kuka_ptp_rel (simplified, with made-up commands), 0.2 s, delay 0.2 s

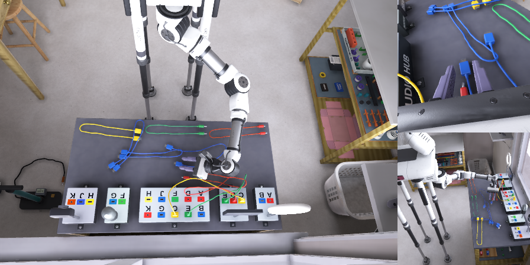R joints -62 65 92 76 -124 -89 -82, 713 28 817, -28 -80 -54, -94 33 0, 32. Torso joints 669. Base. Camera 1049 -52 1980, -38 13 -92, 8 99 10

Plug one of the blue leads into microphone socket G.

PTP_REL {A1 -0.01, A2 0.14, A3 -0.20, A4 -0.35, A5 -0.09, A6 -0.41, A7 0.17}
